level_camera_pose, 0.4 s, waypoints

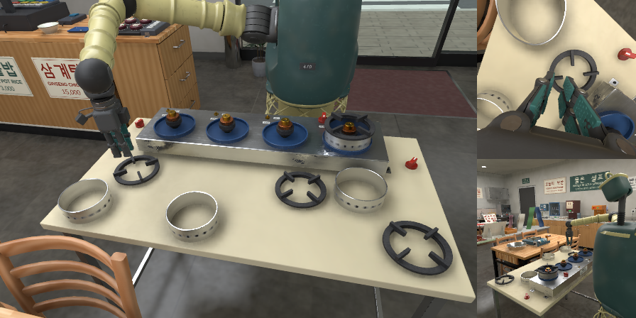R -378 524 732, 1 100 2, -7 -2 100, 20. Base. Camera 665, -4 62 78, 100 6 0
R405631433501600502493498600020 B500500500

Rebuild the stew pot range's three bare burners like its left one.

R387639397500600501449499586020
